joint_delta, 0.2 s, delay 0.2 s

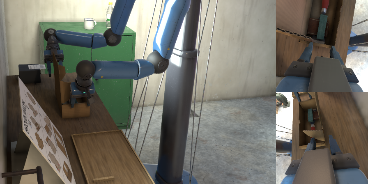R joints 22 9 87 47 -104 -94, 485 -214 118, 11 72 -69, 99 -17 -2, 46. L joints -2 7 88 31 -98 -92, 462 86 75, -8 -51 -86, -99 15 1, 60. Torso joints 783. Base. Camera 943 1462 708, -45 -81 -37, -88 47 6

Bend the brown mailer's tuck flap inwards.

R457452748326484557500 L494498487491520495499 T499 B500500500
